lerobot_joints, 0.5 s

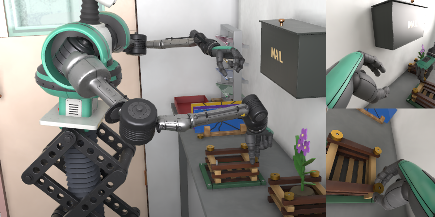R joints 57 39 -51 74 88 -69 -55, 565 -168 85, 0 0 -100, 27 96 0, 19, tips 15 30 124, 24 63 126, 7 64 125, -10 40 64, -21 39 58. L joints 40 72 -34 112 115 -31 -5, 519 170 291, 11 -70 -71, -85 30 -43, 32, tips 15 -23 124, 24 -71 125, 6 -70 125, -10 -40 66, -21 -39 59. Torso joints 248. Base. Camera 402 -1432 641, -8 95 -29, 100 8 -4
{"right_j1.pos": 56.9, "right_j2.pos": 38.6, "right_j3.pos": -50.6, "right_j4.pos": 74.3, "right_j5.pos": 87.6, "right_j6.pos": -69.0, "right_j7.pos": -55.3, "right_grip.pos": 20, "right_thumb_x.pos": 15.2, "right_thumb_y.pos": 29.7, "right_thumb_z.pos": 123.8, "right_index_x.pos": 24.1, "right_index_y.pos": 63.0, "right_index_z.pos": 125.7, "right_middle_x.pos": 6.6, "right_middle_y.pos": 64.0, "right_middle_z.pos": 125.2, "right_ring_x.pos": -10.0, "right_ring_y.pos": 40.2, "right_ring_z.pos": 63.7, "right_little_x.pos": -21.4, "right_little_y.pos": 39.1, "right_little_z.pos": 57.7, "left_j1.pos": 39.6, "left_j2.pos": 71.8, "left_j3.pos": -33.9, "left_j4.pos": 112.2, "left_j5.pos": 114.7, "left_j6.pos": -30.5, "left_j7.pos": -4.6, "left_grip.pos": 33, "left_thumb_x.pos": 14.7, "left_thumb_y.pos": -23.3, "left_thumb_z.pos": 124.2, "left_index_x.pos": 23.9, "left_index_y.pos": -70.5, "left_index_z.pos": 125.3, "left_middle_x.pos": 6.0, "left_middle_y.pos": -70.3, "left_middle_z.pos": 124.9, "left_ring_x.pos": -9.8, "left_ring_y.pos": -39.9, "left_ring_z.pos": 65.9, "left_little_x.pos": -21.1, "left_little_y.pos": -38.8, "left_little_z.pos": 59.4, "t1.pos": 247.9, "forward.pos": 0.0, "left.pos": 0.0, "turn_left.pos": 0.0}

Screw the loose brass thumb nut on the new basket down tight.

{"right_j1.pos": 42.6, "right_j2.pos": 40.9, "right_j3.pos": -41.8, "right_j4.pos": 96.0, "right_j5.pos": 47.3, "right_j6.pos": -62.0, "right_j7.pos": 9.0, "right_grip.pos": 3, "right_thumb_x.pos": 15.9, "right_thumb_y.pos": 40.1, "right_thumb_z.pos": 121.4, "right_index_x.pos": 23.2, "right_index_y.pos": 56.6, "right_index_z.pos": 123.9, "right_middle_x.pos": 5.6, "right_middle_y.pos": 58.0, "right_middle_z.pos": 123.2, "right_ring_x.pos": -9.9, "right_ring_y.pos": 40.2, "right_ring_z.pos": 58.3, "right_little_x.pos": -20.9, "right_little_y.pos": 39.9, "right_little_z.pos": 53.2, "left_j1.pos": 39.5, "left_j2.pos": 71.8, "left_j3.pos": -33.9, "left_j4.pos": 112.1, "left_j5.pos": 114.7, "left_j6.pos": -30.5, "left_j7.pos": -4.7, "left_grip.pos": 33, "left_thumb_x.pos": 14.5, "left_thumb_y.pos": -23.1, "left_thumb_z.pos": 124.3, "left_index_x.pos": 23.8, "left_index_y.pos": -70.1, "left_index_z.pos": 124.9, "left_middle_x.pos": 6.0, "left_middle_y.pos": -69.9, "left_middle_z.pos": 124.9, "left_ring_x.pos": -9.8, "left_ring_y.pos": -39.8, "left_ring_z.pos": 65.9, "left_little_x.pos": -20.5, "left_little_y.pos": -38.9, "left_little_z.pos": 58.7, "t1.pos": 248.2, "forward.pos": -0.1, "left.pos": -0.1, "turn_left.pos": 0.0}
